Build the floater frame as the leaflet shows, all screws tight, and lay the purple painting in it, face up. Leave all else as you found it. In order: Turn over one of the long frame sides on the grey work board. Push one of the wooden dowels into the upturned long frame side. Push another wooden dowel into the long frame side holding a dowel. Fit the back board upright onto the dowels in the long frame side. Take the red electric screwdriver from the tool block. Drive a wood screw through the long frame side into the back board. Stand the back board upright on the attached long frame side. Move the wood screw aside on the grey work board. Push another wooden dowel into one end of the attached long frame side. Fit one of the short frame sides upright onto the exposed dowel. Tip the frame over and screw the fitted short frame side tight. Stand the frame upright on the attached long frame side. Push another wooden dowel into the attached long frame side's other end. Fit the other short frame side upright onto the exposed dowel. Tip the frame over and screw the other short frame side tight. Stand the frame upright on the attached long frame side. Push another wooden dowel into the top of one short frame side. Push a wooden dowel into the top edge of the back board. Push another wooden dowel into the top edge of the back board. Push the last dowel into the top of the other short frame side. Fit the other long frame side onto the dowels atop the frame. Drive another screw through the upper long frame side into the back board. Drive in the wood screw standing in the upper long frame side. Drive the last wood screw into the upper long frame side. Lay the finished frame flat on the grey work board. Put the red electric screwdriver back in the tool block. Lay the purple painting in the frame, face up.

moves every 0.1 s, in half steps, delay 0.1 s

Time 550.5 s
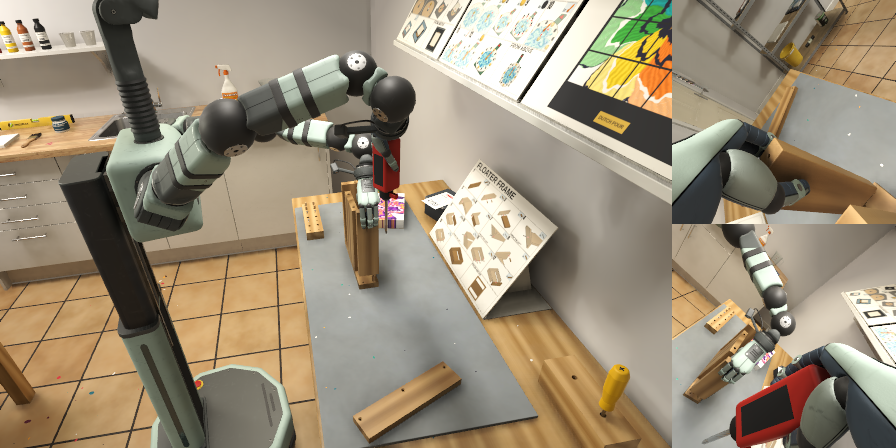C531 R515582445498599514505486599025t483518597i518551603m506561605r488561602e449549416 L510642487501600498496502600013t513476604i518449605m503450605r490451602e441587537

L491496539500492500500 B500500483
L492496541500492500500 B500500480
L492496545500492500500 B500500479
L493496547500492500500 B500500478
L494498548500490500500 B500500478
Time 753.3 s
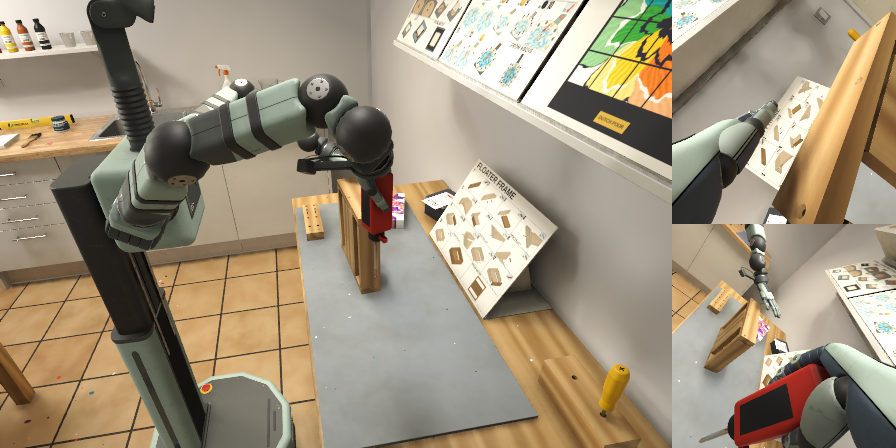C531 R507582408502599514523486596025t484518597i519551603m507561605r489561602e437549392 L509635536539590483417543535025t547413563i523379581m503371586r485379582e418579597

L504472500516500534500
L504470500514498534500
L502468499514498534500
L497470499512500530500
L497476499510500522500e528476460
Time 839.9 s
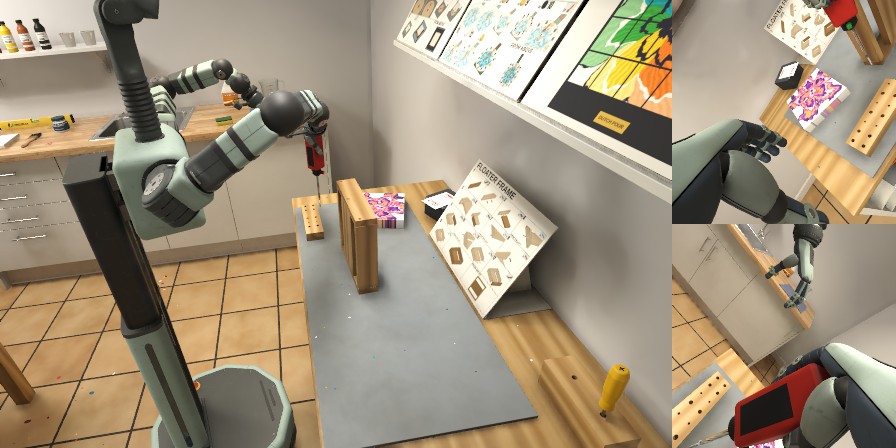C531 R473618558496599516482484597026t483518597i517551604m506561605r489560602e467558460 L437621619499600500400499505074t513504604i518417605m503417605r489417602e346576617

R525438403498492501500
R523440404500492500500
R524440405500492500500
R526440404500492500500
R527440406498494501500
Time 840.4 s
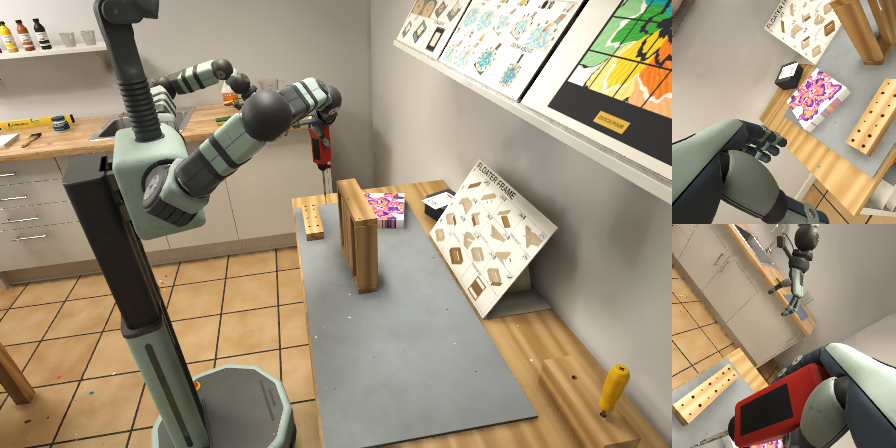C531 R479603533494599516475483595026t483518597i517551604m506561605r489560602e463552438 L437621619499600500400500505074t513504604i518417605m503417605r489417602e346576617

R527440406498494501500
R527438406500492500500
R524438405500492500500
R526440404500492500500
R526440404500492500500
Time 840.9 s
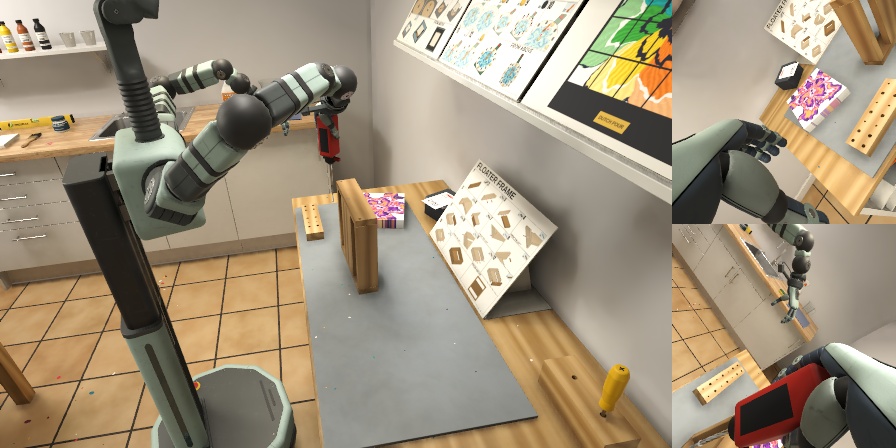C531 R486588509493599515469483594026t483518597i517551604m506561605r489560602e456550423 L437621619499600500400499505074t513504604i518417605m503417605r489417602e346576617

R524442410498494501500
R520448423498494501500
R514460442
R507476467
hold
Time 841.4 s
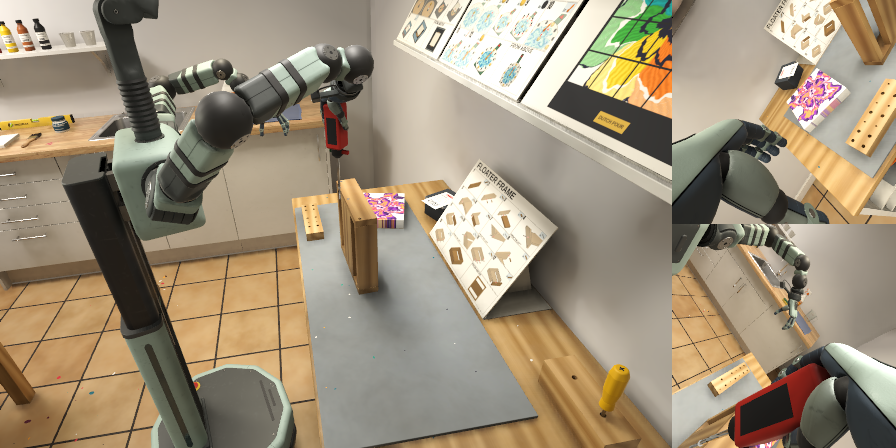C531 R491576490492599515465483592026t483518597i517551604m506561605r489560602e449547417 L437621618499600500400499505074t513504604i518417605m503417605r489417602e347576617

hold
hold
hold
hold
R499500498t525546481i500479490r502491497
hold
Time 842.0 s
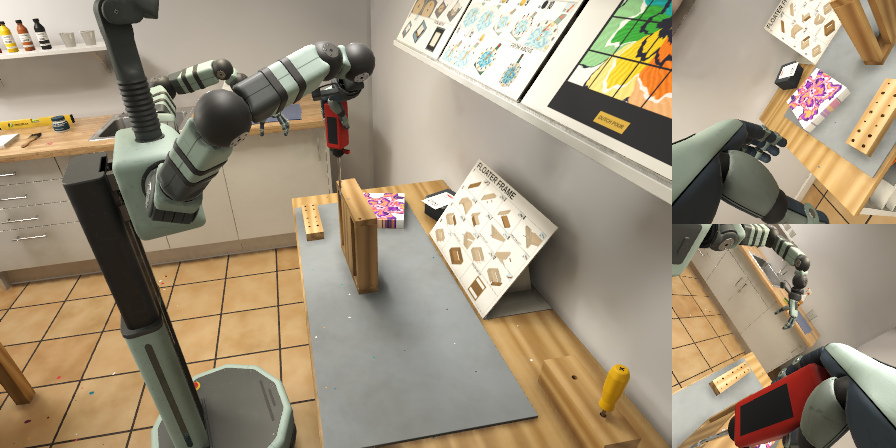C531 R491576490492599514465484592026t483518597i517551604m506561605r489560602e448546418 L437621619499600500400499505074t513504604i518417605m503417605r489417602e347576617

R497498499
hold
hold
B499499499
B495492493
B489479482
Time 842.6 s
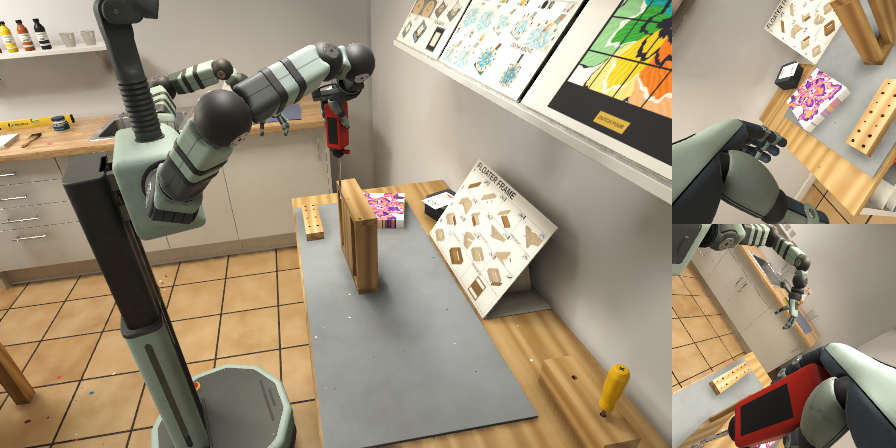C531 R491576490492599514465484592025t483518596i517551604m506561605r488560602e448546417 L437622619499600500400499505074t513504604i518417605m503417605r489417602e347576617

B483469472
B482467471
B486475478
hold
R498498526497498499500
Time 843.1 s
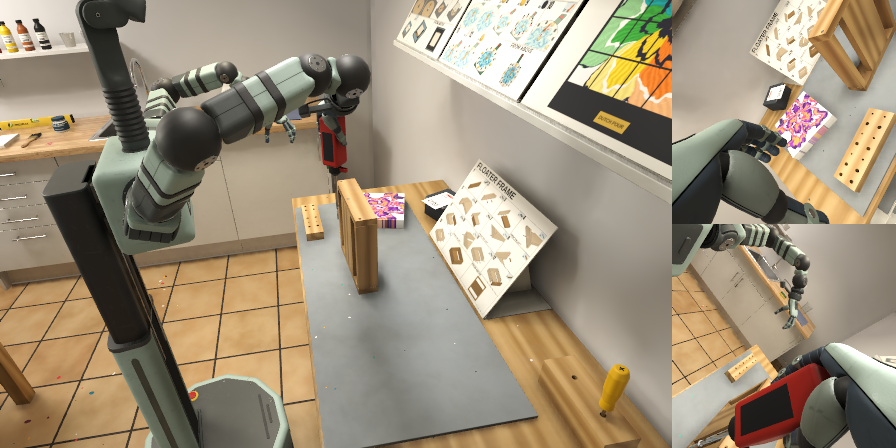C531 R489576462493598516473482595025t483518596i517551604m506561605r488560602e440546396 L445620595500600501401499514074t513504604i518417605m503417605r489417602e355576603

hold
hold
R497496490
hold
hold
